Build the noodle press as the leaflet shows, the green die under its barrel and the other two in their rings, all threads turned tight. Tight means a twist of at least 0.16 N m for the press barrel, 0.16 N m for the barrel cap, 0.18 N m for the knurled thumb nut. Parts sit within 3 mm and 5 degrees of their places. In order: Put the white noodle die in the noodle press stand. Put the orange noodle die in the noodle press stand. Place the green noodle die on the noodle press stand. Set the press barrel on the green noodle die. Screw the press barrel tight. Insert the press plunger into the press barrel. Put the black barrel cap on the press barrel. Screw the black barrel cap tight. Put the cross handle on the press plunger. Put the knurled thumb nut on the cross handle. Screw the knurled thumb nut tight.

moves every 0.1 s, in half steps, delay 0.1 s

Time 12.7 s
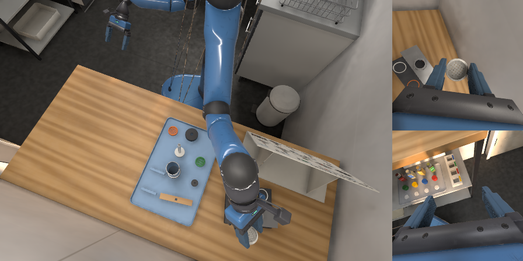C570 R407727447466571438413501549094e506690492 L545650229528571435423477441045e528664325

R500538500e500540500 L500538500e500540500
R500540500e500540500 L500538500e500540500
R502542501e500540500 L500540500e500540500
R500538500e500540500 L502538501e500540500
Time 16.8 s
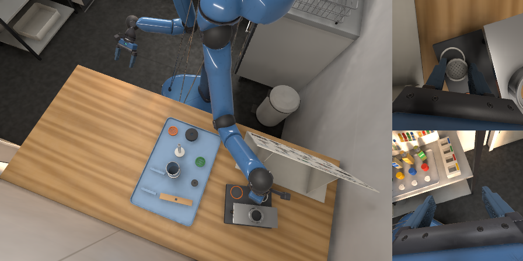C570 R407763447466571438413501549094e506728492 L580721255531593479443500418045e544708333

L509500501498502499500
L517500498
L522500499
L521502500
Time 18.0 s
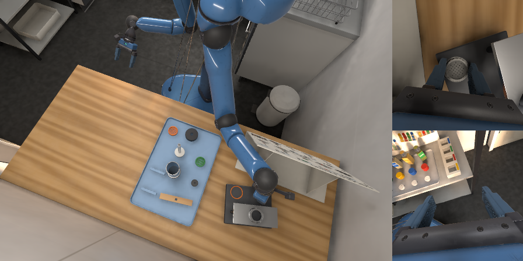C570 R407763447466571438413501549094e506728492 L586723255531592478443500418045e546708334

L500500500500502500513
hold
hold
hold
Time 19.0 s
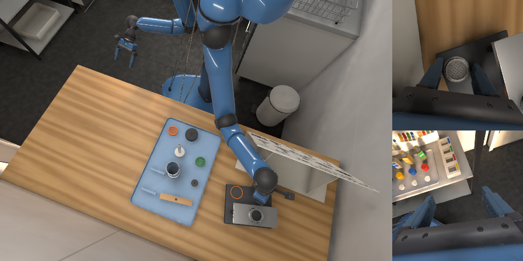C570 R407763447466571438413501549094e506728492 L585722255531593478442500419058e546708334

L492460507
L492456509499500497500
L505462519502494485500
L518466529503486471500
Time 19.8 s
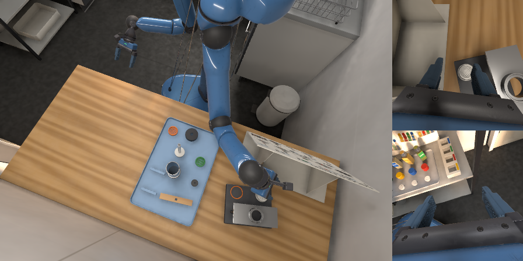C570 R407763447466571438413501549094e506728492 L585694259565573479454515412058e537706330

L434406427469534505500
L414428420467544520500
L398450437472544525500
L391466460480538523500
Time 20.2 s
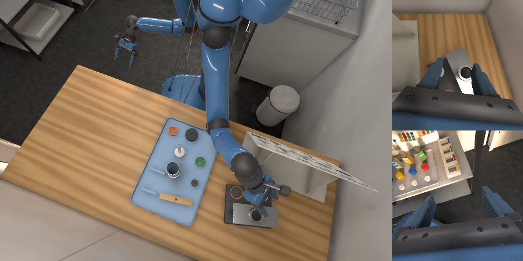C570 R407763447466571438413500549094e506728492 L567678244546570446431490428058e534700324

L402480482487530518500
L421488496492520514500
L449492501495510509500
L471494502
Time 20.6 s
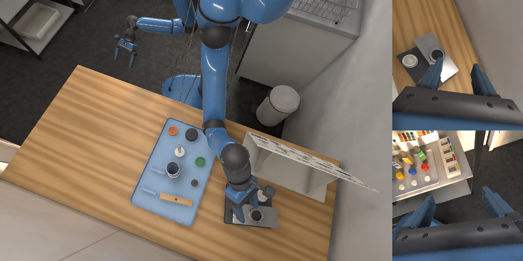C570 R407763447466571438413501549094e506728492 L550674242530570435423478441058e530700324

L488498500
hold
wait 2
R500498500 L500498500
R500490500e500492500 L500490500e500492500
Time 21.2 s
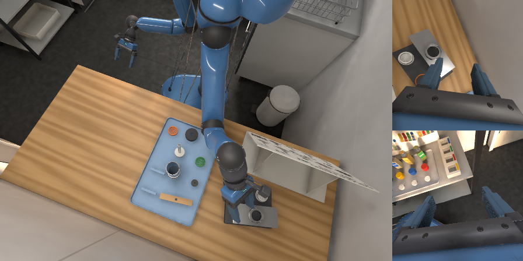C570 R407763447466571438413501549094e506728492 L548674242529570435423477441058e529700323

R500480500e500480500 L500480500e502480501
R500472500e500470500 L499470502e502472501
R500464500e500464500 L499464502e502464501
R500456500e500460500 L500456500e501458498
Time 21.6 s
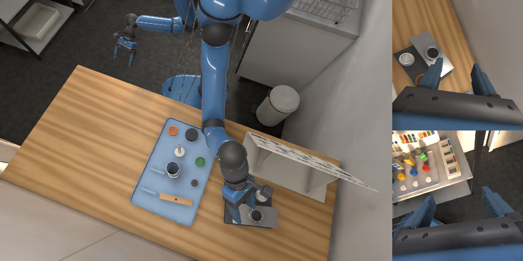C570 R407758447466571438413501549094e506722492 L548669242529570435423477441058e529694323

R500448500e500458500 L500448500e501452494
R500452500e500460500 L502452501e502456497
R500460500e500460500 L500460500e502460501
R500458500e500460500 L500460500e500460500
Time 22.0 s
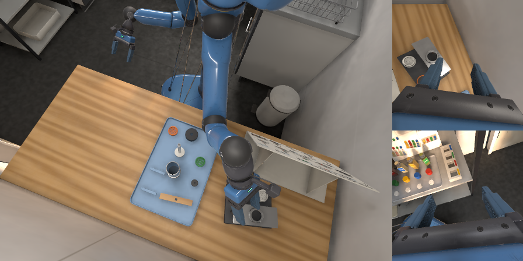C570 R407747447466571438413501549094e506713492 L548658242529570435423477441058e529684323

R500460500e500460500 L500460500e500460500
R499460502e500460500 L500460500e502460501
R499458502e500458500 L500458500e500458500
R500456500e500458500 L500456500e501458498
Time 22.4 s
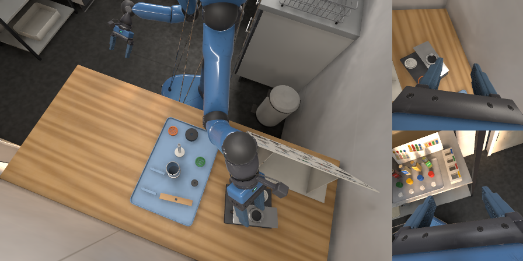C570 R407738447466571438413501549094e506704492 L548649242529570435423477441058e529675323

R500460500e500460500 L500460500e502460501
R502464501e500460500 L500462500e501462503
R500460500e500460500 L499460502e502460501
R500458500e500460500 L501458503e502460501
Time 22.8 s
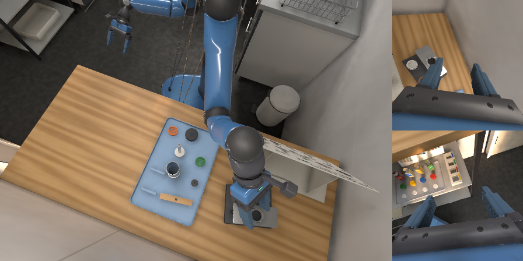C570 R407729447466571438413501549094e506695492 L548640242529570435423477441058e529666323

R500458500e500460500 L502458501e503460499
R500462500e500460500 L500462500e502462501
R500460500e500460500 L500460500e500460500
R500460500e500460500 L500460500e500460500
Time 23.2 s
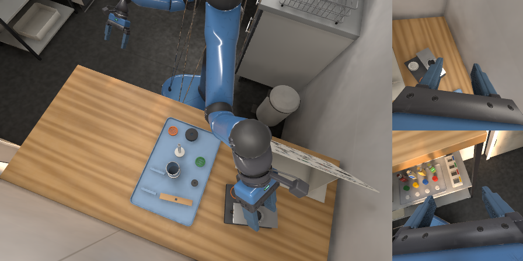C570 R407720447466571438413501549094e506686492 L548631242529570435423477441058e529657323

R500460500e500460500 L500460500e502460501
R500460500e500460500 L500460500e502460501
R500458500e500460500 L500458500e500460500
R500460500e500460500 L500460500e500460500
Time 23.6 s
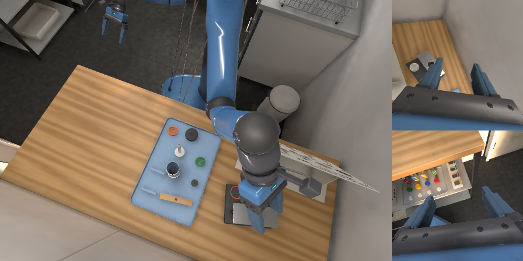C570 R407711447466571438413501549094e506677492 L548622242529570435423477441058e529648323

R500466500e500460500 L500466500e501464503
R500476500e503460499 L500474500e500470507
R502484501e503474499 L500484500e501482505
hold
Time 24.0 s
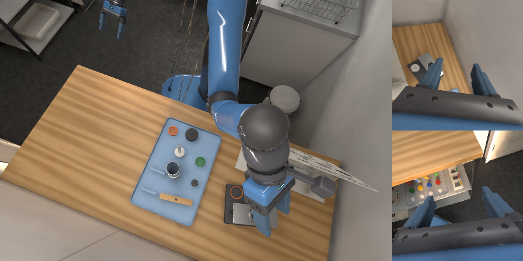C570 R407705447466571438413500549094e506669492 L548616242529570435423477441058e529641324

hold
hold
hold
B499501502
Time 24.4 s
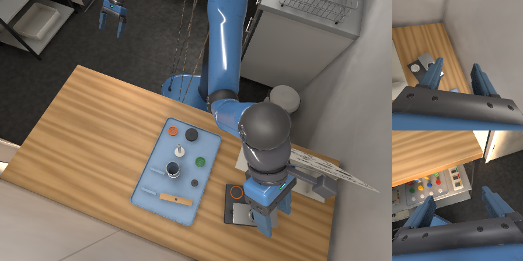C570 R407704447466571438413501549094e506669492 L548616242529570435423477441058e529642324

B494505511
R500498500 L502498501 B485510528
B476516544
B471519553
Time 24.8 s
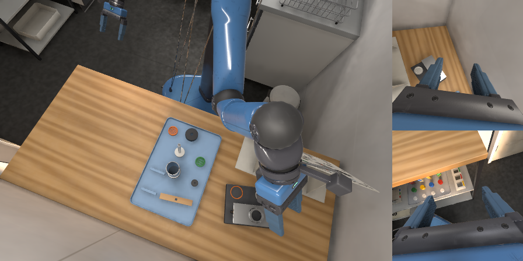C570 R411705440470571436410501543094e510669490 L563615243534569437426478436058e546641324

B471520553
B474517547
B481512535
B491505517
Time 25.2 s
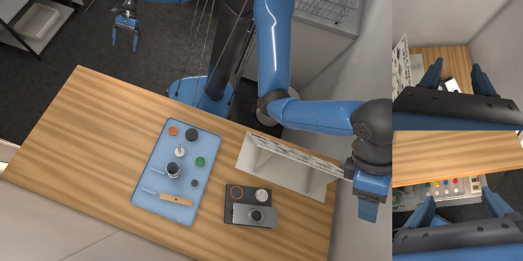C570 R432703422479571432404500529094e518669487 L614616250542570443437477426058e578641328

hold
hold
hold
hold
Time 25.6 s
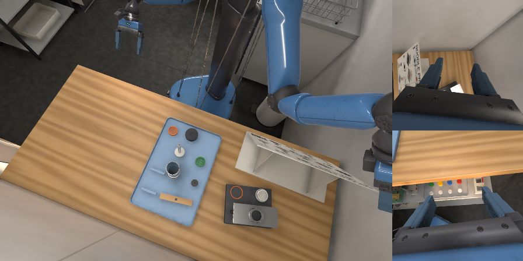C570 R430705421481571432404501528094e518669487 L614615253543570443438478425058e578641328

hold
hold
hold
hold
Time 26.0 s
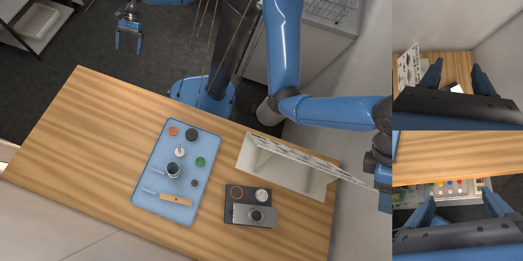C570 R432704421480571432404500528094e518669487 L617616252543570443438477425058e579641328

hold
L483500506501502499500
L469506515501506499500
L440526523503514497500
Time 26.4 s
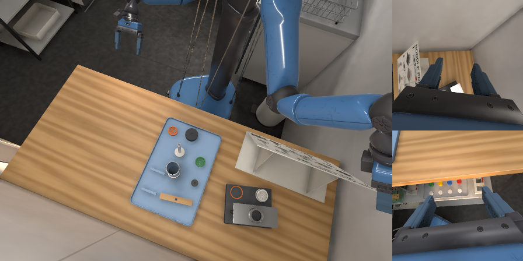C570 R431704421481571432404501528094e518669487 L612615253543570443437478426058e577643329

L412548530505522494500
L396560532505524494500
L395564533505524494500
L399568535505524494500
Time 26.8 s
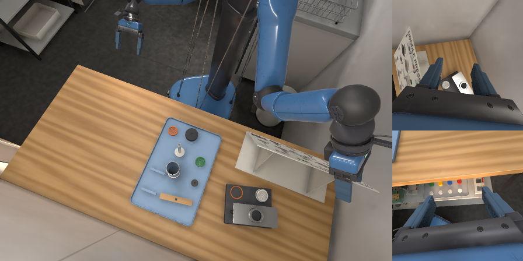C570 R432704421481571432404500528094e518669487 L593626260536570439425483436058e566655339

L404570536507526496500
L405568537507526496500
L405568540507526496500
L405568546508526497500
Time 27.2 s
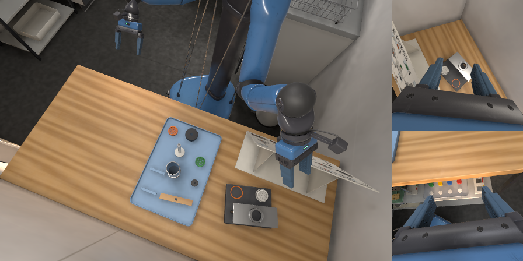C570 R432704421481571432404500528094e518669487 L571642268527572436413489451058e557665356

L404566550507526498500
L404564553508528500500
L407564556508530500500
L410562558508530500500
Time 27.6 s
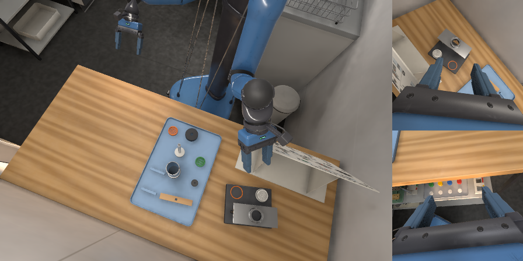C570 R431704421481571432404501528094e518669487 L550656279515575436405493470058e555671373

L410564561508530500500
L412564563507532501500
L413564564504532501500
L413564567503534503500
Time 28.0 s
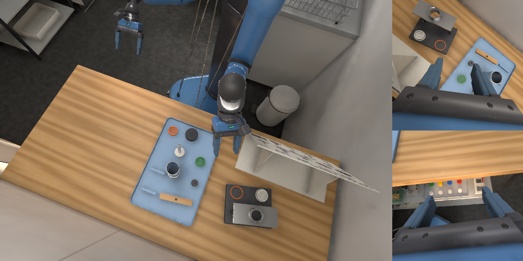C570 R432704421481571432404500528094e518669487 L530671293501578438400495493058e557673389

L415566565501536501500
L417570565500536500500
L417572565499536501500
L419574564496536502500
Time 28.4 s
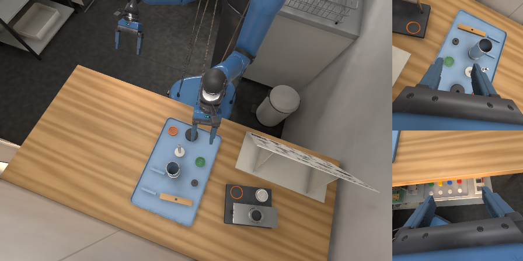C570 R432704421481571432404501528094e518669487 L511686307485579440402496519058e566673401

L420574562493536502500
L423576559492536500500
L427578555490534502500
L436574545490530502500
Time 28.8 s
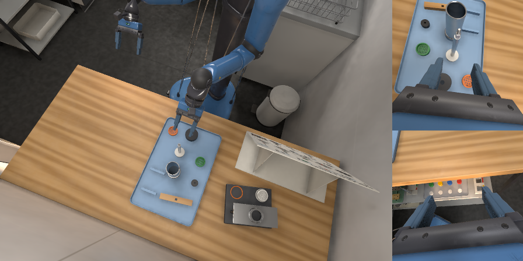C570 R432704421481571432404501528094e518669487 L494702321469575442411498545058e574672405

L452566534493522502500
L470548518496514502500
L485530505
L493512499499502501500
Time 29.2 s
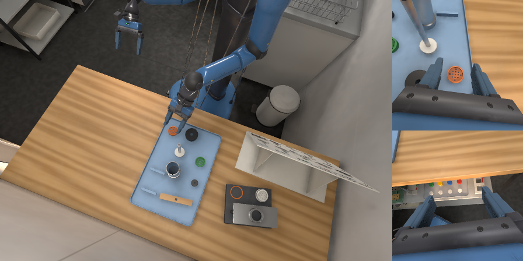C570 R432704421481571432404501528094e518669487 L485715327461572443418500557058e575672404

L497504500
hold
hold
hold
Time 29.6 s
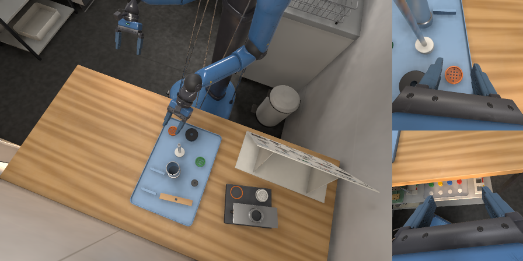C570 R432704421481571432404501528094e518669487 L485716327460572443418500557058e575672404

hold
L501498499
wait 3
L501508499500500500510
L501520499
L500528500
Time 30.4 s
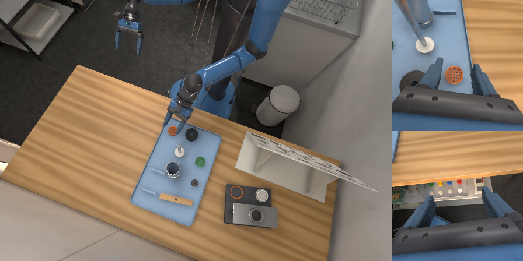C570 R432704421481571432404501528094e518669487 L485717327460572443418500557058e575672405

L501534501
L503532500
L503526500501500499460
L500518500501500499460
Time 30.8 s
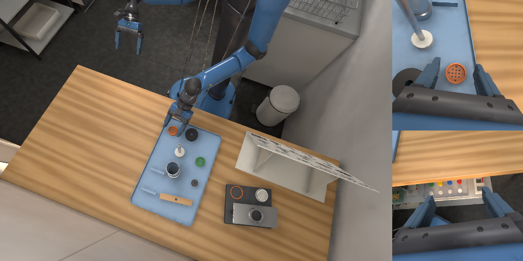C570 R432704421481571432404501528094e518669487 L485724327460572443418500557068e574672404

L500510500500500500460
hold
L500500500500500500460
L500500500500500500460
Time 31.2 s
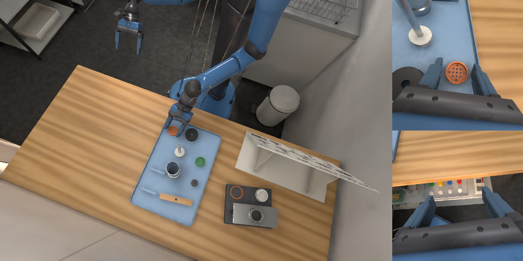C570 R431704421481571432404501528094e518669487 L485726327460572443418500557046e574672404

L500500500500500500490
L500500500500500500490
L500500500500500500490
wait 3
L500488500
L503474500
L510462495501496499500
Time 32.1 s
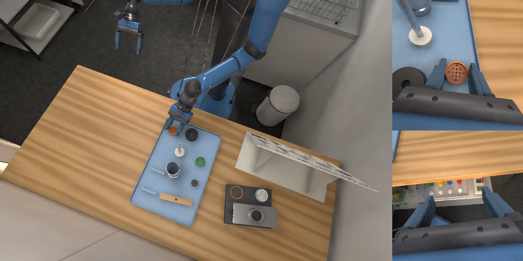C570 R432704421481571432404501528094e518669487 L485724327460572443418500557045e575672404

L523454484503490497500
L554454460503478494500
L583462440505466491500
L598478427504460490500
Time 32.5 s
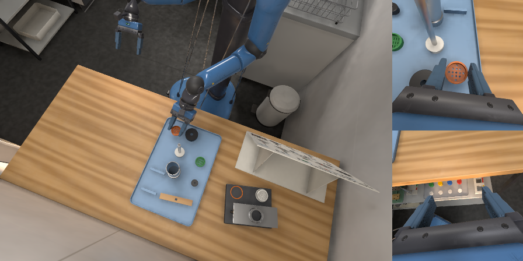C570 R432704421481571432404501528094e518669487 L494715321469575441412501547045e573672406

L602490420500456489500
L600500419498454490500
L599506417496454493500
L598508416493456493500
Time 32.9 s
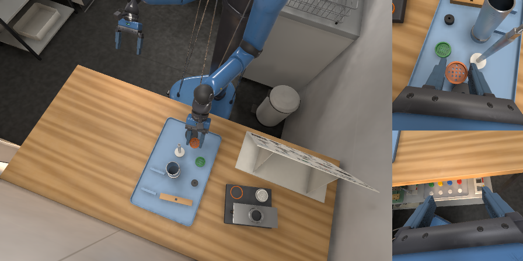C570 R432704421481571432404501528094e518669487 L516713304494576436402507517045e567673404

L593508415493458496500
L590508412493462502500
L587506409493466504500
L585506409495470506500
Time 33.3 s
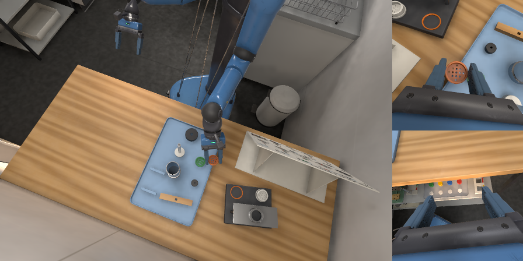C570 R431704421481571432404501528094e518669487 L537715285515573434401507487045e560674395

L580508411496474507500
L567510420496480507500
L551512433497484506500
L532514454497490503500
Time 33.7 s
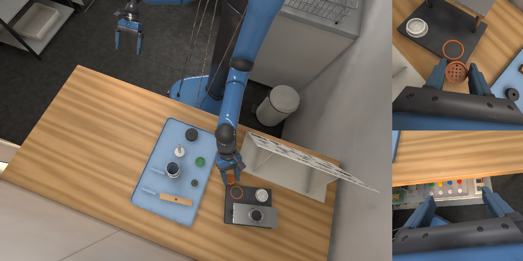C570 R432704421481571432404501528094e518669487 L553718266523573435405502469045e557673381

L516512474
L505508488
hold
hold
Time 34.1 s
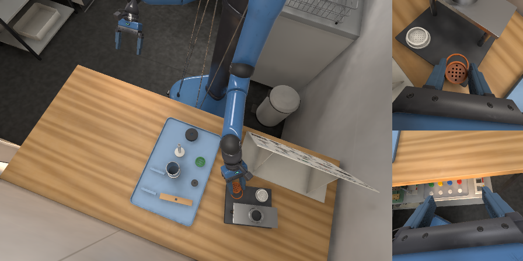C570 R432704421481571432404501528094e518669487 L556720261524572435406501466045e557672378

hold
hold
L501500493
L505500486
L506502481
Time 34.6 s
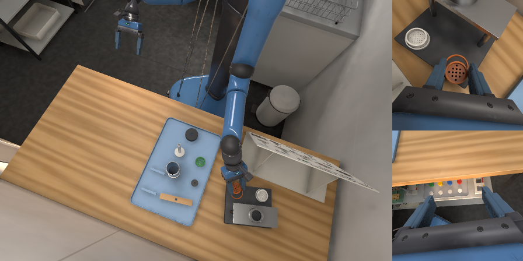C570 R432704421481571432404501528094e518669487 L557720260524572435406501466045e557672376

L506504481
L504504487
L503504494
L501506499
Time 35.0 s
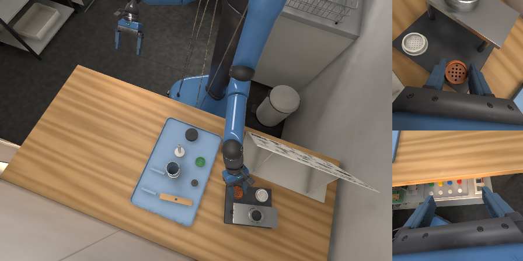C570 R432704421481571432404501528094e518669487 L558721257524572435406501466045e557671373

L500506500
L500506500
hold
hold
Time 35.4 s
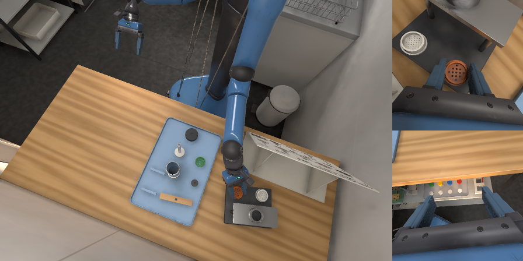C570 R432704421481571432404501528094e518669487 L558722257524572435406500466045e557671373

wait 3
L501502501
hold
hold
L501502501501498501513
hold
L500502500500500500500
hold
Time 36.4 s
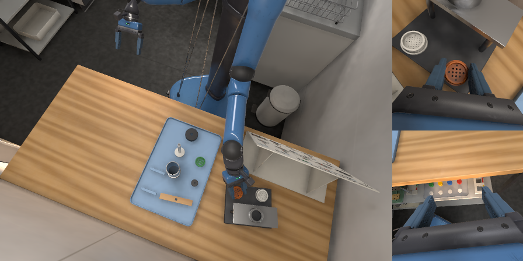C570 R432704421481571432404501528094e518669487 L558722257524572435406500466058e557671373

hold
L500498500
hold
hold
L497486509
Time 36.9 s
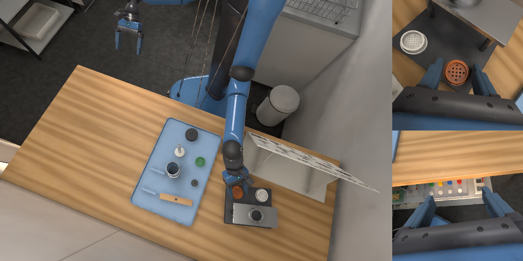C570 R432704421481571432404501528094e518669487 L558723257524572435406500466058e557671373

L494474519
L484470526
L471472534500502500510
L446478546499506499500
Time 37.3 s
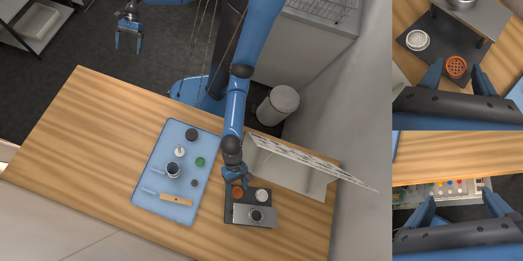C570 R432704421481571432404500528094e518669487 L554717262523572435406500466058e557672379

L423486559496508499500
L413490567493510499500
L413490570494510500500
L416488572494512500500
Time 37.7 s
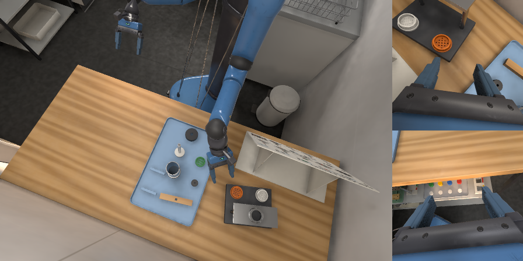C570 R431704421481571432404501528094e518669487 L536714277519569431404500473068e558673390

L420486571493512499500
L431496559491512497500
L445508544493510499500
L465516522496506499500
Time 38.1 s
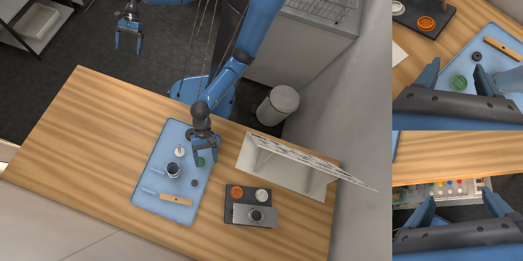C570 R432704421481571432404501528094e518669487 L521713290514565425402500481068e562674396

L487520505
L497514497
hold
hold
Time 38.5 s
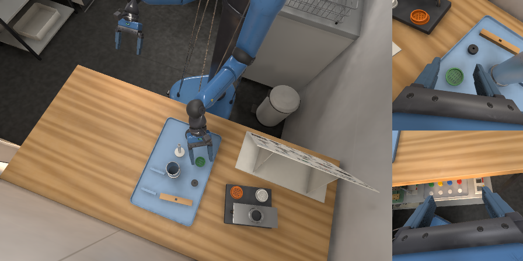C570 R432704421481571432404501528094e518669487 L519716290514564425402500482068e562674396

hold
L500510500
L500522500500502500500
L500530500
L500534500
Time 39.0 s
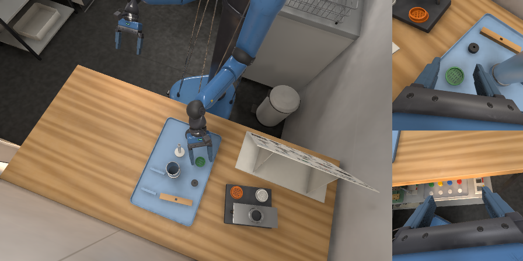C570 R432704421481571432404501528094e518669487 L519719290513564425401500483068e561674396

L500532500
L499526501499500501460
L499518501499500501460
L500508500500500500460
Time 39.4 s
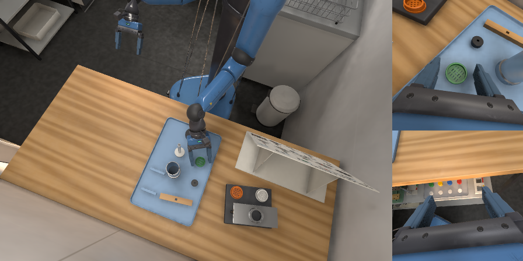C570 R432704421481571432404501528094e518669487 L519725290513564424401499483068e561674396

L500502500
L500500500500500500460
L500500500500500500460
L500500500500500500490
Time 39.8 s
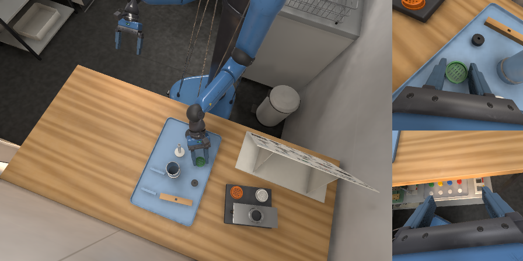C570 R432704421481571432404501528094e518669487 L519726290513564424401500483045e561674395

L500500500500500500490
L500500500500500500490
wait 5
L500488500
L504476498
L512462490501496501500
L526452478502488504500
